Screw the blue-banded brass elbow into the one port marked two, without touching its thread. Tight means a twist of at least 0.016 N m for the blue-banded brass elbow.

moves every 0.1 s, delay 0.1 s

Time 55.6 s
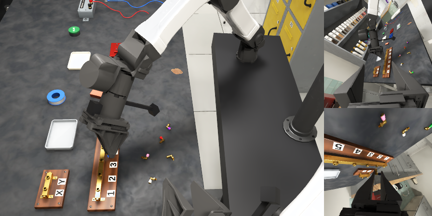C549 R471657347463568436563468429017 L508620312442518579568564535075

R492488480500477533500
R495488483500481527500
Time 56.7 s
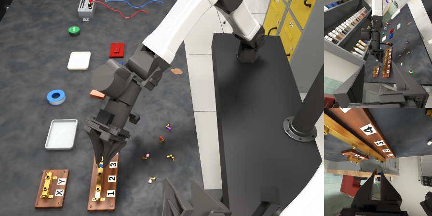C549 R467656341458552426587501451017 L508620312442518579568564535075

R501526494
R502524496500500499500
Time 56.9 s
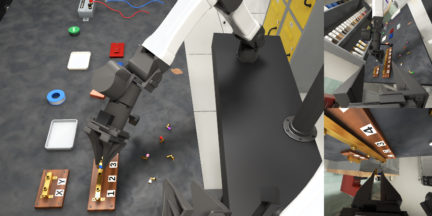C549 R466658339457550425587501451017 L508620312442518579568564535075

hold
R505514499
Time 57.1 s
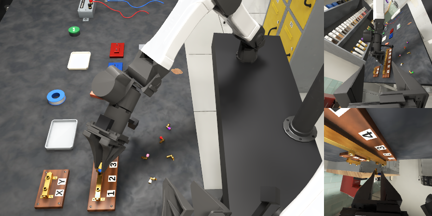C549 R466659339457550425587501451017 L508620312442518579568564535075

hold
R503512500
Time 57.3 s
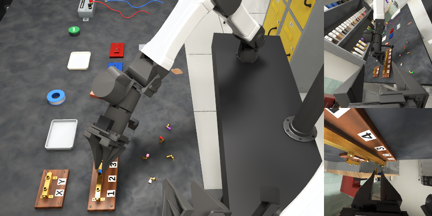C549 R466660339457550425587501451017 L508620312442518579568564535075

R501510501
R501510501
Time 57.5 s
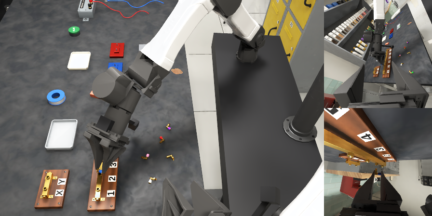C549 R466660339457551425587501451017 L508620312442518579568564535075

R502510500
R502511500
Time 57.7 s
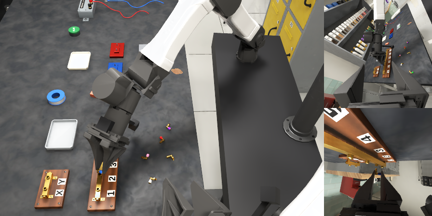C549 R466661340457551425587501451017 L508620312442518579568564535075

R502512500501500498500
R502512500
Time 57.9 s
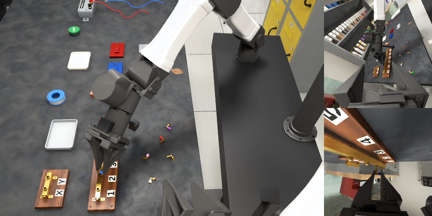C549 R466662340457551425587501451017 L508620312442518579568564535075

R501513501502500498500
R502511499
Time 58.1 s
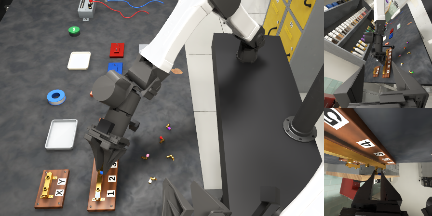C549 R466663340458552426587500451017 L508620312442518579568564535075

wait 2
R501502499500505500494
R500495498498510501500
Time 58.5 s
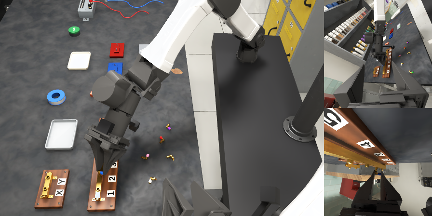C549 R466663340458552426587500451017 L508620312442518579568564535075

R500493498498514501500
R500494498498515501500
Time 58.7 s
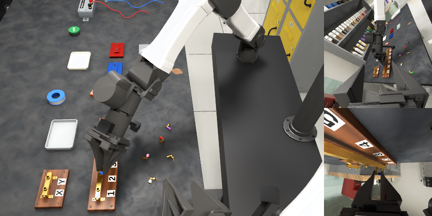C549 R466662340455552427585500447016 L508620312442518579568564535075

R500494498499516501500
R500494498498515501512
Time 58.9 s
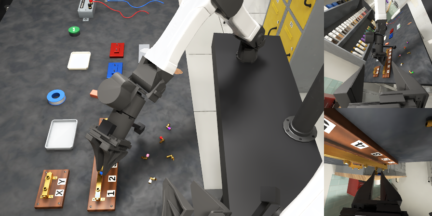C549 R466662339449552431580500440016 L508620312442518579568564535075

hold
R500494498498505501500
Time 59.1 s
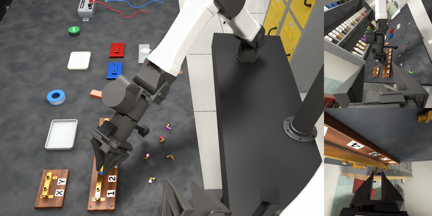C549 R466662339443552436574500433028 L508620312442518579568564535075

R500493498
R500492498
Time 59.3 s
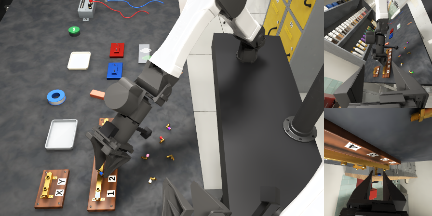C549 R466663339440552439572499430028 L508620312442518579568564535075

R501489498500501501500
R502489500502501499500
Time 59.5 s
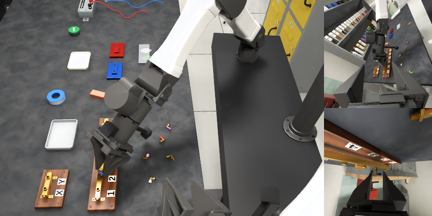C549 R466662340440552439571499430028 L508620312442518579568564535075

R502496505506501495500
R501503509510501492500
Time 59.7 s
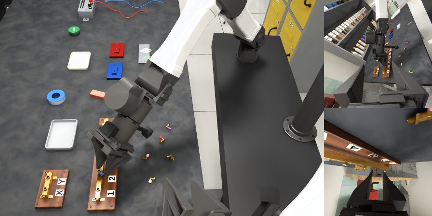C549 R467663341442556441571500430028 L508620312442518579568564535075

R499501508511501492500
R498501507511501492472
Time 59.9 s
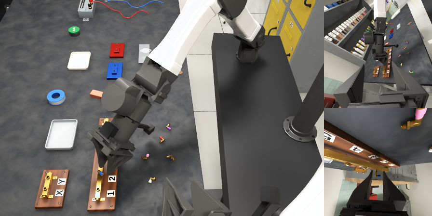C549 R467663342444561444571500429028 L508620312442518579568564535075

R498504507510501492500
R500509508509501492500
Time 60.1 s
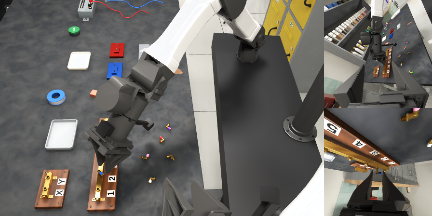C549 R467661342446565447571501429015 L508620312442518579568564535075

hold
hold
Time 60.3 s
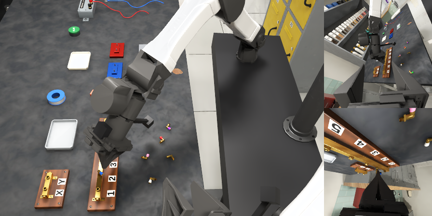C549 R468663343450570450571501429000 L508620312442518579568564535075

hold
hold
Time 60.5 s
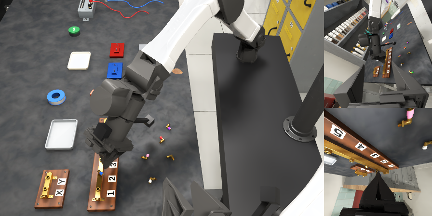C549 R468663343450571451571501429000 L508620312442518579568564535075

R500504495
R504504487501501499500
R502504486501501499500
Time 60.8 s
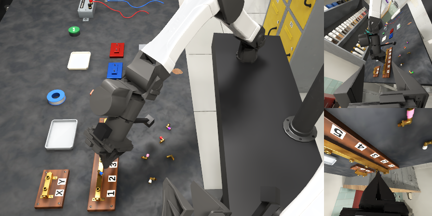C549 R468663343450571451571501430000 L508620312442518579568564535075

R500505486
R497506487502500499500
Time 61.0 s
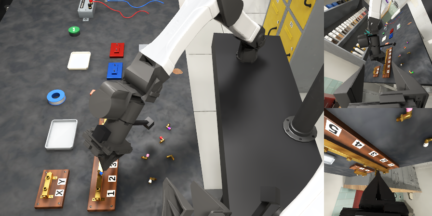C549 R468663341450571451570501429000 L508620312442518579568564535075

R494506488
R491505490
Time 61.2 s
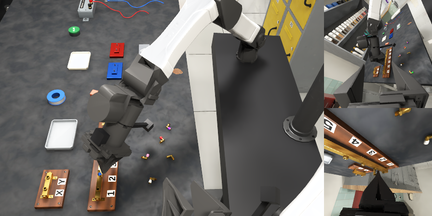C549 R468663339450572452570501429000 L508620312442518579568564535075

R488503492
R487502495
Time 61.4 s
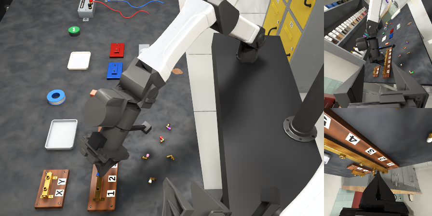C549 R466664338450572452570501429000 L508620312442518579568564535075

R486502500501499500500
R486503505
